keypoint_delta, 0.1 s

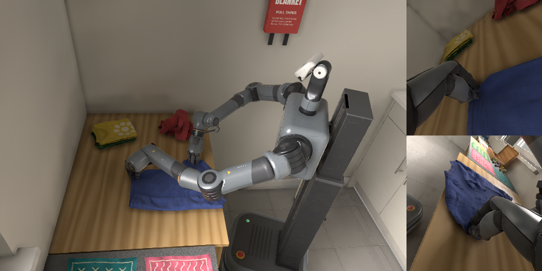R 52 1139 1133, -1 100 -1, -25 -1 -97, 0, tips 16 38 123, 24 50 125, 6 51 124, -13 47 121. L -230 1138 1023, 1 100 0, 46 0 -89, 0, tips 16 -38 125, 24 -53 126, 6 -54 125, -13 -48 121. Base. Camera 1156, 5 65 76, 100 -8 0

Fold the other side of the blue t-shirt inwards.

R499497498501500503501500502t505533483i498480490m500490495r499500500 L500503497500500502500500502t506462481i498522490m500512494r499500500 B500500500
